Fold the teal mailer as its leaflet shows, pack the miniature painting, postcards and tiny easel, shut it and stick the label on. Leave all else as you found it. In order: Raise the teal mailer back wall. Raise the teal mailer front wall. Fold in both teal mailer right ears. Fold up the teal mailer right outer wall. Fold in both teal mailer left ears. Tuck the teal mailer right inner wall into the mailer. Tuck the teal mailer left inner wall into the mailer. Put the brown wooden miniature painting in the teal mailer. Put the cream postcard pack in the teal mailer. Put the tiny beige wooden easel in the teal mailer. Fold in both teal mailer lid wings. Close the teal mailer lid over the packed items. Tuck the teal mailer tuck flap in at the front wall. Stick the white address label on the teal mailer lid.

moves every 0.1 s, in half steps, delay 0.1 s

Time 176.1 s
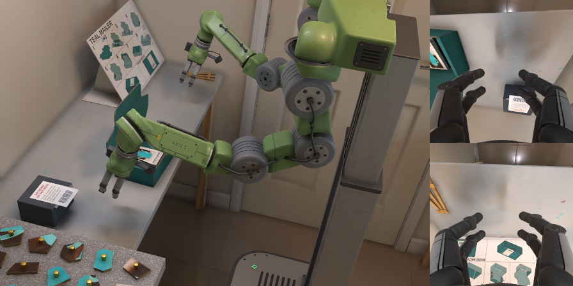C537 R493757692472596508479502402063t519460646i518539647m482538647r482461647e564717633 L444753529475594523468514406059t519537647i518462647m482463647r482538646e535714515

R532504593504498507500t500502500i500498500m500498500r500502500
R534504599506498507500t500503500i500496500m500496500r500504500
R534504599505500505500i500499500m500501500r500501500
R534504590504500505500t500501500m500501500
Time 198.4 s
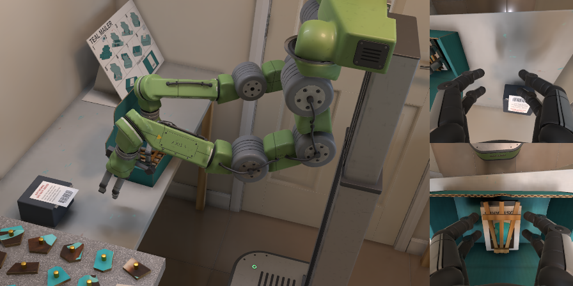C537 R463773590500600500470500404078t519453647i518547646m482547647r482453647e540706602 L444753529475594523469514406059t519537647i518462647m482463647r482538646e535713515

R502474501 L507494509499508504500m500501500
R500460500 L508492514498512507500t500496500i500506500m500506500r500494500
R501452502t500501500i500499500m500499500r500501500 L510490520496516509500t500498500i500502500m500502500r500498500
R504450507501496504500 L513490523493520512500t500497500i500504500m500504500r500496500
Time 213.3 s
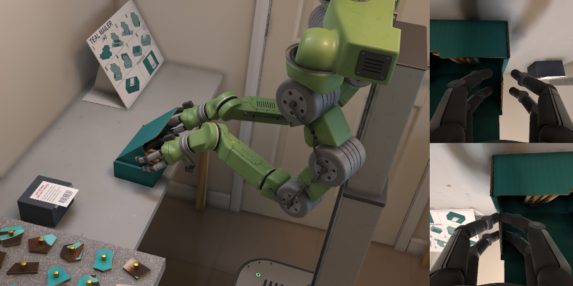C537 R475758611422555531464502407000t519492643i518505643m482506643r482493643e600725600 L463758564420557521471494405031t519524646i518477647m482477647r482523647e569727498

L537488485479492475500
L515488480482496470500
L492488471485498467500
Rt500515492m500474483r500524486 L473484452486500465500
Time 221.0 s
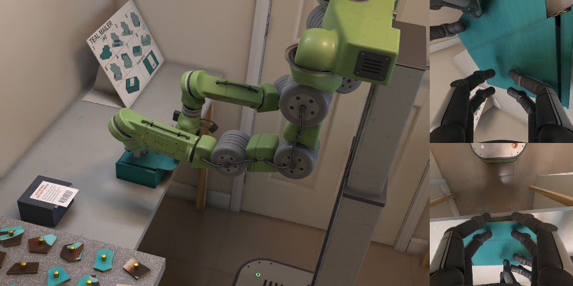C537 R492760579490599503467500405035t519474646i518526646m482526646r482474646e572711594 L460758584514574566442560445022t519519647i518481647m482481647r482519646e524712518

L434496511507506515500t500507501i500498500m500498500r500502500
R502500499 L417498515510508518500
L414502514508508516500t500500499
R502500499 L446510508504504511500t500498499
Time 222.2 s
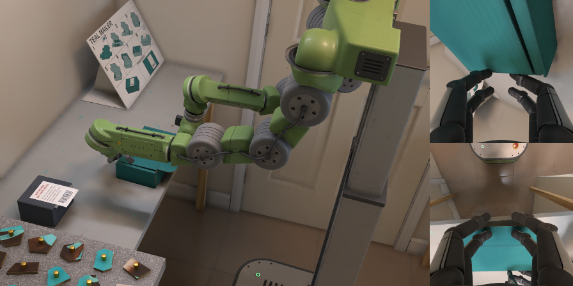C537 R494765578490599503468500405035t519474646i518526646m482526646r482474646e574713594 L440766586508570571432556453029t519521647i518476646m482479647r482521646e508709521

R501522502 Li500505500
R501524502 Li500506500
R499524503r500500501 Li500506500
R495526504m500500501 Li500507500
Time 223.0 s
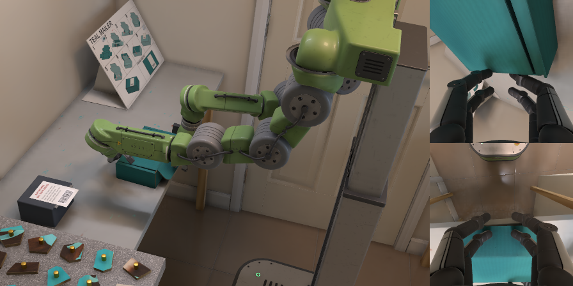C537 R491771579489599504469500405035t519474646i518526646m482525646r482474646e573716594 L440765587508570571432556453028t519521647i518477647m482479647r482521646e508709521

Li500508499
Rr500499502 Li500508499
Rm500502501 Li500508499
R501512502
R504514499 Li500509499
R509516497499502498500
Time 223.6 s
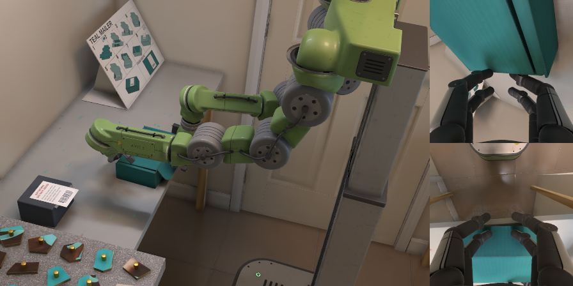C537 R491772579489599504469500405035t519474646i518526646m482525647r482475647e572716594 L440765587508570571432556453027t519521647i518478647m482479647r482521646e507709521

R513516496m500502501r500498501 L509518501498502501500
R513518496 L509518501i500510498
R508518497 L509518501496502501500
R502518499
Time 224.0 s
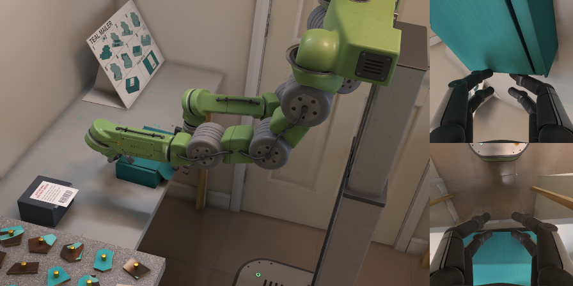C537 R493774578489599504468500405035t519474646i518526646m482526647r482474647e574717594 L440765587509570571432556453028t519521647i518477647m482479647r482521646e507709521

R498510501 Li500511498
R497504503
R493496504501502504500m500501500r500500499 L508518499i500511498
R487490504502502506500
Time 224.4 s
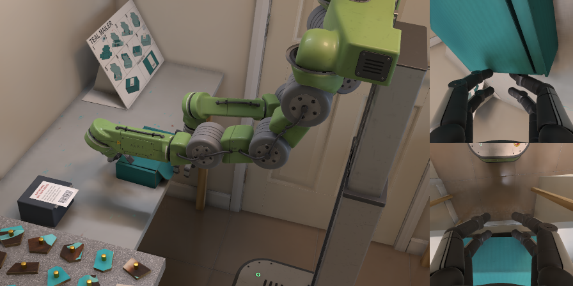C537 R493777578490599504468500405035t519474646i518526646m482527647r482473647e575718594 L440765587509570571432556453027t519521647i518478647m482479647r482521646e507709521

R485482505502500506500 L508516499
R483478506501500508500 L508516499i500511497
R483474506501500508500 L510516499i500511497
R483472506502500506500m500500499 L510514499
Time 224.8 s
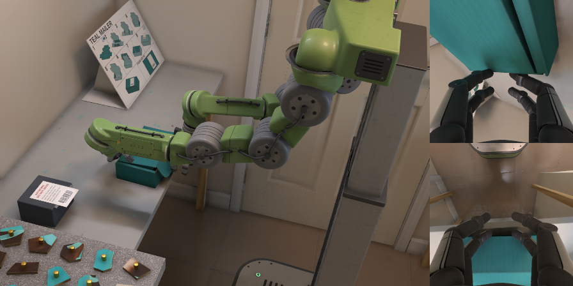C537 R491774578486599505468500405035t519474646i518526646m482527647r482474647e575718594 L440765587508570571432556453027t519521647i518478647m482479647r482521646e507709521

R483470506 Li500511497
R483470506m500499499 L509514497
R483468506 L509512497i500511498
R483470506 L509512497
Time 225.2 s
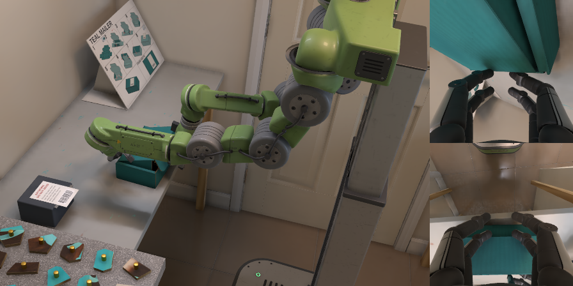C537 R488769579484599506468500405035t519474646i518526646m482527646r482474646e573716594 L440765587508570571432556453026t519521647i518479646m482479647r482521646e508709521

R483472506 L509510497
R484476508m500499500
R482486508501502502500
R481494506501502504500
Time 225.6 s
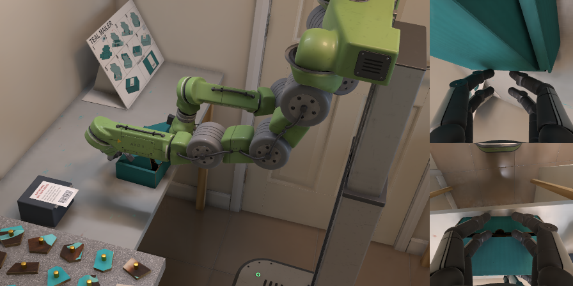C537 R485764581484599506468500405035t519474646i518526646m482527646r482474646e569714594 L440764587508570571432556453025t519521647i518480647m482479647r482521646e508709521

R483498506502500506500m500498500
R487502506502500506500
Rm500498500 Li500509497
R496498501r500500501
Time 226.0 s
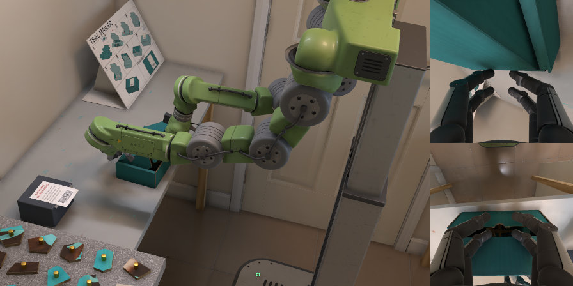C537 R482764582481598507468500405035t519474646i518526646m482527647r482474646e568714593 L440764587508570571432556453025t519521647i518480647m482479647r482521646e508709521

hold
hold
R499502503m500498500 Li500508498
R497510503
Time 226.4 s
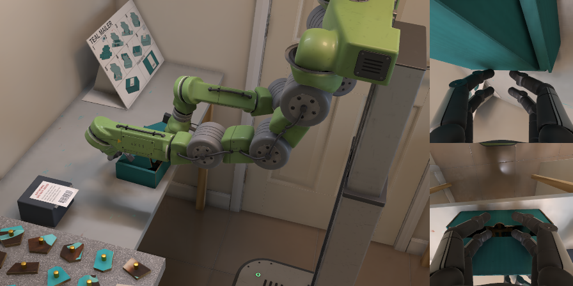C537 R481764582481598507468500405035t519474646i518526646m482527647r482474647e568714593 L440764587508570571432556453025t519521647i518480646m482479647r482521646e508709521

R496516506m500497500
R494520506501498502500 L507512496
R496516506 L504502499i500508498
R497512505500500500500m500498499r500500499 L501488502
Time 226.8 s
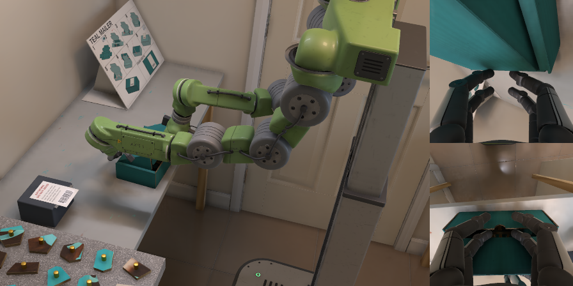C537 R480767582480598507468500405035t519474646i518526646m482526647r482474647e568715594 L440764587508570571432556453026t519521647i518480647m482479647r482521646e508709521

L501470502498500501500
L502456499i500500499
Rr500499500 L508448497i500494501
Rm500501500 L514448497500500500500i500493502m500501500r500499500
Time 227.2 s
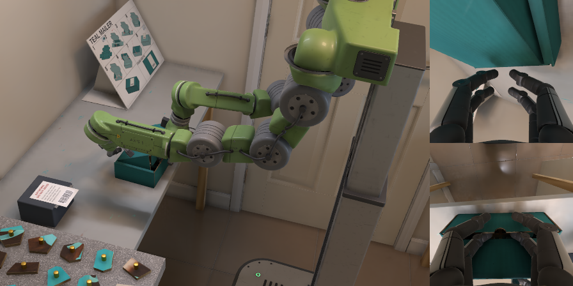C537 R480769583480598507468500405035t519474646i518526646m482524646r482475646e568716594 L440759587508571570432555452018t519521647i518487645m482479647r482521646e508708521

L528458497499498496500
L547468495497496491500t500498500i500499501m500502500r500498500
L563470494492494484500t500496499i500504499m500505499r500496499
Rm500501501 L571470491492492482500t500499500i500501500m500501500r500499500
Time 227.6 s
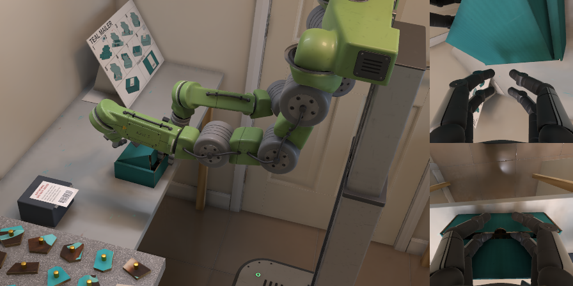C537 R480769583480598507468500405035t519474646i518526646m482525646r482474646e568716594 L446750586509572569434556450024t519521647i518480646m482480647r482520646e514707520

Rr500499501 L561482492493494485500
Rm500502501 L542496494i500498501
R500500500501500502500 L527510493499500496500
R500502500502500506500r500498500 L519520494
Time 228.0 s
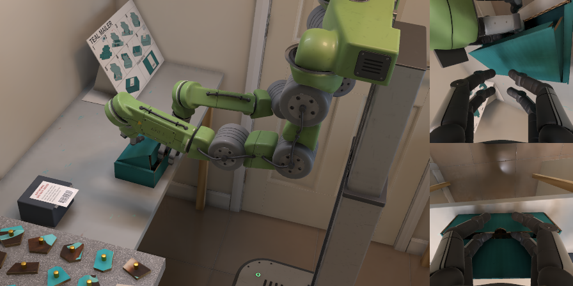C537 R480769583480598507468500405035t519474646i518526646m482525647r482474647e567716594 L458746584512574566442559444022t519519647i518482646m482481646r482519646e523708518

R502502499503500509500 L515520495
R502500499504500511500 L514518497
R504498499504500513500m500502500 L514516497
R504492501504500513500 L514520497
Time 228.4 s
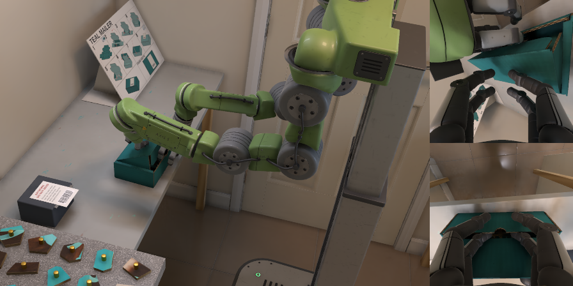C537 R479769583475596509468500405035t519474646i518526646m482525647r482474647e571717594 L461750583513574566443560444022t518519646i518481647m482481646r482519646e526710517

R504482501504500513500 L512516498
R508474497502500512500 L508512499
R519472494499500509500 L508512497t501502501
R532474494497500505500r500501500 L508512499t501503501
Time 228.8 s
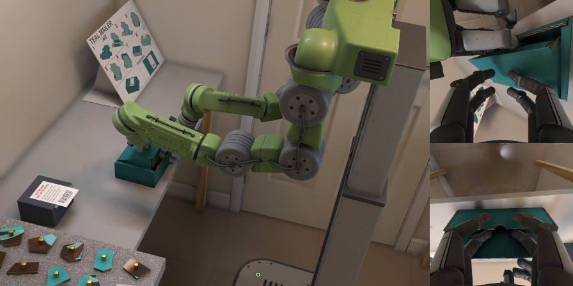C537 R480766583466593511468500405035t519474646i518526646m482527647r482473647e576719595 L462752583513574566442560444021t518518646i518481647m482481646r482519646e527711517

R532476500497500503500 L508512499
R527480510496498499500m500498500r500502500 L508512499t501503501
R518480536494498496500t500503499i500495499m500494499r500505499 L508516497
R512478561494500494500t500501500i500499500m500497500r500502500 L508520497
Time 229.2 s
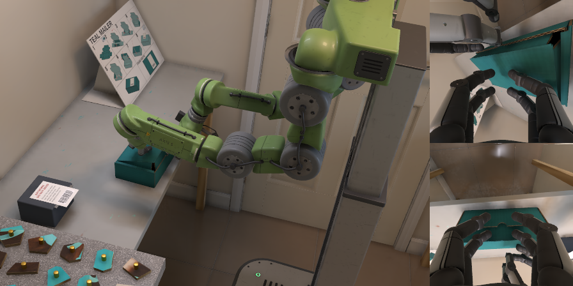C537 R486761583464593509469497405035t519474646i518526646m482527647r482474647e582718596 L463755583513574566443560444022t518519647i518481647m482481646r482519646e528712517

R511478583492500490500t500504499i500494498m500494498r500506498e491496511 L508524497e502504499
R509476596494500487500t500501500i500500501m500500501r500501500 L506526498
R509478598496500487500t500502500i500497500m500496499r500504499 L506524498
R509482590496500487500t500505499i500492498m500491498r500508498 L504516499
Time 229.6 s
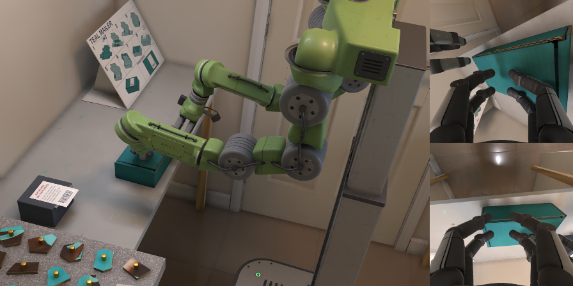C537 R488756600470595503469494405028t519477646i518522645m482522646r482478645e582717599 L464760582513574566443560444022t519519647i518481647m482481646r482519646e529713516

R506486570496500489500t500500501i500499500m500498500r500501501 L504510499t500503501
R505490547497500492500i500503501m500504501r500497502
R504494524
Lt500506502
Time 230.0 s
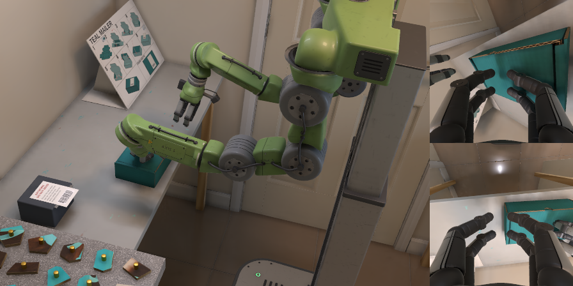C537 R490754615478597500469493405025t519478646i518520646m482519646r482480646e577714602 L464761582513574566443560444020t518516646i518481647m482481646r482519646e529714516

Rr500498500 Lt500507502
hold
Lt501508502
L504504501
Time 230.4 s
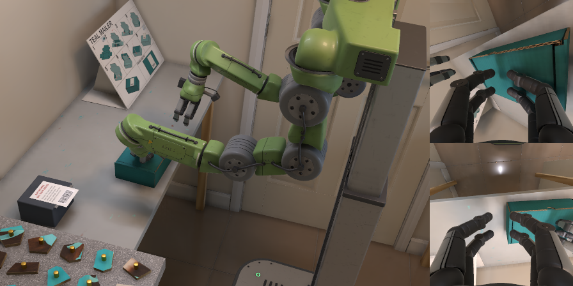C537 R490753616478598500469493405029t519478647i518523647m482523646r482477647e577714602 L464761582513574566443560444020t518517646i518481647m482481646r482519646e529714516

R501500502 Lt501509503
hold
Lt501509503
Lt501509503
Lt501509503
Lt501510503
L504498499
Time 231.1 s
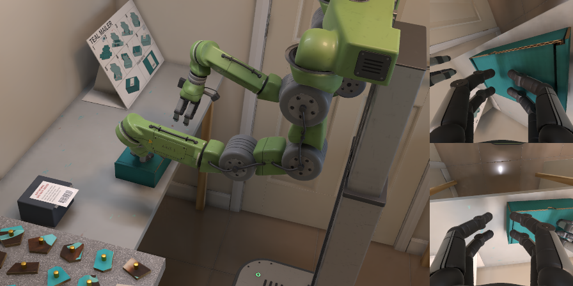C537 R490753616478598500469493405029t519478647i518523647m482523646r482477647e577714602 L464761582513574566443560444021t519518646i518481647m482481646r482519646e529714516

L503484495
L501470489
L497460484
L491464478500498500500t499497499i500498500m500498500r500502500
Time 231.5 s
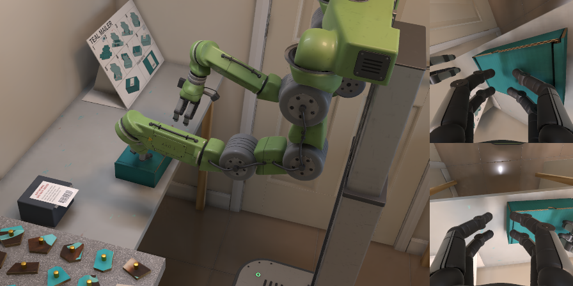C537 R490754616478598500469493405029t519478647i518523647m482523646r482477647e577714602 L464757581513574566443560444030t519527649i518481647m482481647r482519646e530713516

L482476470497492499500t499494498
L465486457493482498500t499499498i500494500m500494500r500506500
L449490443491470497500i500494500m500494500r500506500
L437492432488460496500
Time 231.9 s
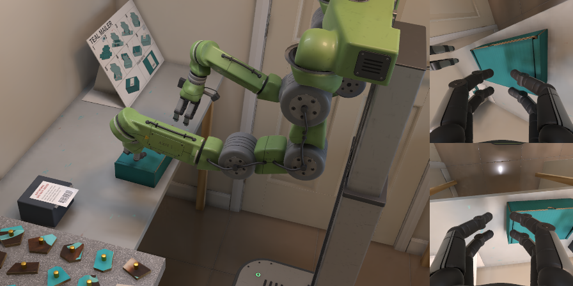C537 R490753616478598500469493405029t519478647i518523647m482523646r482477647e577714602 L458753573508576564449559437031t518524647i518477647m482478647r482522646e528711514

L433494425489452497500t500507500i500492500m500492500r500508500
L433494425491446499500t500504500i500496500m500495500r500505500
L434494423493442498500t500508500i500492500m500491500r500509500
L441496425497440499500t500503500i500497500m500497500r500503500
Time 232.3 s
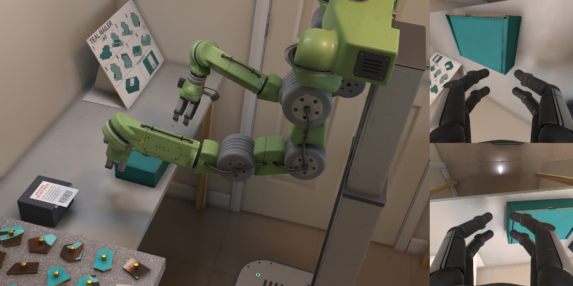C537 R490753616478598500469493405029t519478647i518523647m482523646r482477647e577714602 L443752557487581558478555419043t518530647i518471647m482470647r482530646e527710510

L448498427501438502500t500507500i500492500m500493500r500507500
L461502433504438505500t500503500i500496500m500497500r500503500
L472506442508438506500t500503500m500497500r500503500
L481512449515438508500t500498500i500502500m500502500r500498500
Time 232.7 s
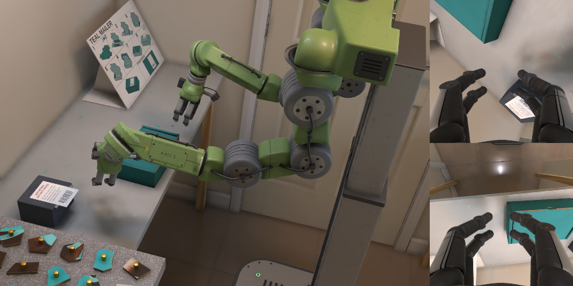C537 R490753616478598500469493405029t519478647i518523647m482523646r482477647e577714602 L430752539460579546520557420056t518536647i518464647m482465647r482536646e533713507

L487516454518438509500m500502500
L488522458520440510500t500495500i500505500m500505500r500495500
L489524461525444513500t500497499i500504499m500504499
L490526463530446515500t500490498i500514497m500514497r500487498
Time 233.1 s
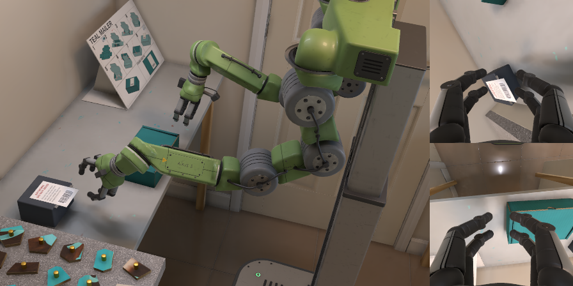C537 R490753616478598500469493405029t519478647i518523647m482523646r482477647e577714602 L426756529436569535546570446048t518532647i518468647m482468646r482532646e543718506

L490528463533448516500t500496500i500504500m500504500r500496500
L491526467531456517500t500496501i500504501m500503501r500496501
L493522473528464516500i500499501r500501501
L498516482521474512500t500493499i500511498m500510498r500489498
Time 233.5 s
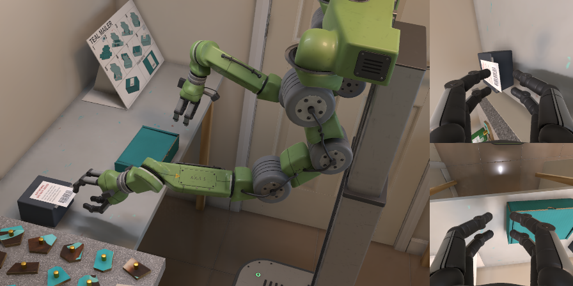C537 R490753616478598500469493405029t519478647i518523647m482523646r482477647e577714602 L424761523421555526550583477037t518527647i518474647m482474646r482526647e550722505

Lt500498500i500502500m500502500r500498500
L502502499t500493498i500509498m500509498r500491498
L502500499501500502500t500501500i500497501m500497501r500503501
hold
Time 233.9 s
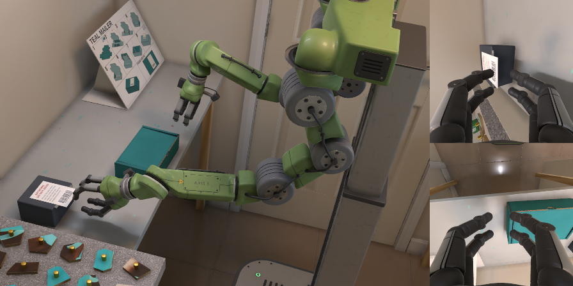C537 R490753616478598500469493405029t519478647i518523647m482523646r482477647e577714602 L423762521417550523548586487024t518521646i518481645m482480645r482519645e552724505

Lt500503501
Re500490500 L497498503e492486501
L487502506e481486500
L477504508500502500500i500499500e473494501
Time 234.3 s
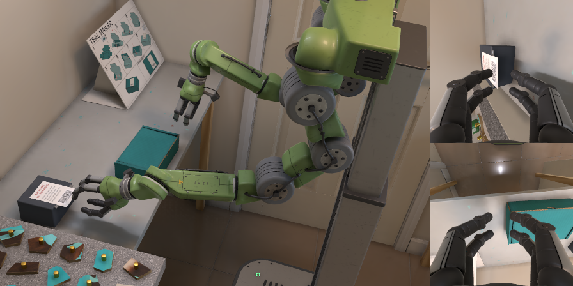C537 R490753616478598500469493405029t519478647i518523647m482523646r482477647e577713602 L422762521417550523548587487031t518524646i518477647m482476646r482523646e552723505

Re500502500 L473510509e469504502
L469506508
L469506508
R502498499 L473504509t500498499i500503499m500503499r500497499
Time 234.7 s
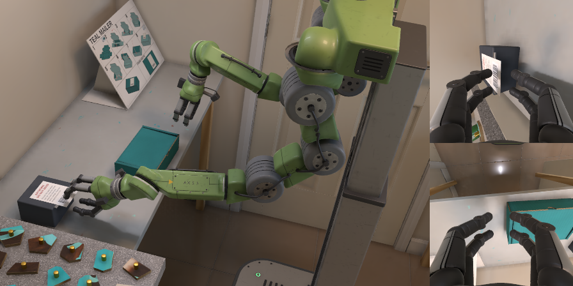C537 R490754616478598500469493405029t519478647i518523647m482523646r482477647e577713602 L416764523417550524548586486032t518524647i518476647m482476646r482523646e545722506

L484504508t500494499i500508498m500508498r500492498
L491500503t500499500i500502500m500502500r500498500
Lt500501501i500498501m500498501r500502501
hold
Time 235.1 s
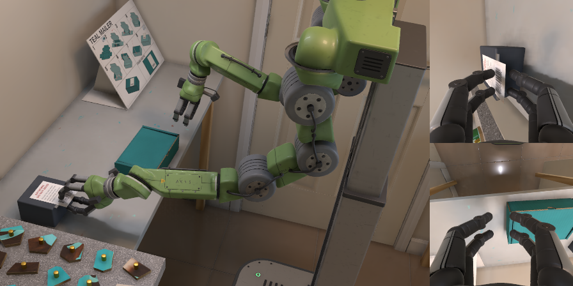C537 R490754616478598500469493405029t519478647i518523647m482523646r482477647e577713602 L412765524417550524548586486025t518521646i518480646m482480646r482519646e540722506

Lt500498501i500501501m500501501r500499501
Lt500497499i500505499m500505499r500495499
Lt500498500i500502500m500502500r500498500
Lt500499500i500501500m500501500
Lt500498500i500502500m500502500r500498500
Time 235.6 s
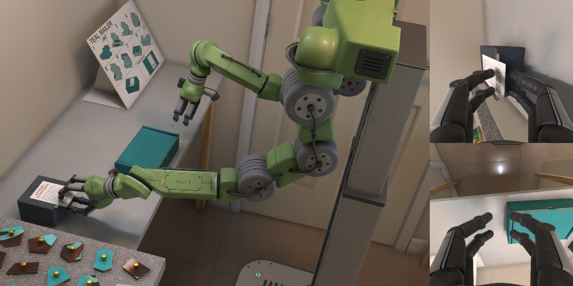C537 R490754616478598500469493405029t519478647i518523647m482523646r482477647e577713602 L412765524417550524548586486023t518519647i518481647m482481646r482519646e540722506

hold
Lt500494498i500508498m500508498r500492498
Lt500497500i500503500m500503500r500497500
Lt500497499i500505499m500504499r500495499
Lt500501501i500499501m500499501r500501501
Lt500499499i500503499m500503499r500497499
Lt500495498i500508497m500508497r500493497
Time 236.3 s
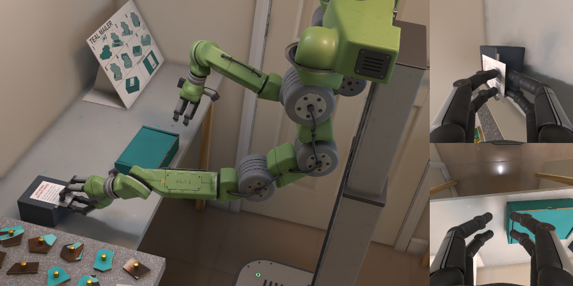C537 R490753616478598500469493405029t519478647i518523647m482523646r482477647e577713602 L412765524417550524548586486013t518515646i518486646m482486646r482513646e540722506

Lt500497501i500503501m500503501r500498501
hold
L503500501t500501502i500497502m500496502r500504502
Lt500499499i500504498m500503498r500496498
Lt500499500i500501500m500501500r500499500
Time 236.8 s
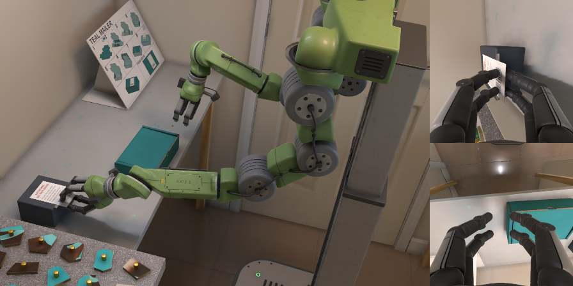C537 R490753616478598500469493405029t519478647i518523647m482523646r482477647e577713602 L412765524417550524548586486008t518512647i518488647m482488646r482512646e540722506

Lt500497500i500499500m500502500r500498500
Lt500496500m500498501r500498501
Lt500495500i500499500r500496500
Lt500495500r500496500
